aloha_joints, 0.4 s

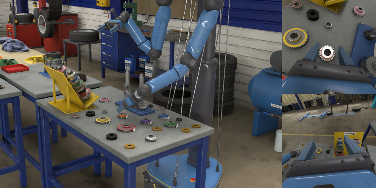R joints 49 3 141 61 -92 148, 460 -357 493, 91 28 -31, 30 -95 0, 94. L joints -14 18 50 53 -54 92, 540 -51 55, 19 -72 -67, -96 -26 0, 62. Torso joints 805. Base. Camera 1770 1694 815, -59 -75 -30, -79 62 1
[-0.249, 0.318, 0.877, 0.929, -0.947, 1.613, 0.66, 0.856, 0.046, 2.469, 1.057, -1.600, 2.575, 1.00, 0.805, 0.000, 0.000, 0.000]

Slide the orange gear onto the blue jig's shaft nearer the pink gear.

[-0.251, 0.332, 0.842, 0.933, -0.931, 1.594, 0.66, 0.856, 0.047, 2.468, 1.058, -1.600, 2.574, 1.00, 0.805, 0.000, 0.000, 0.000]
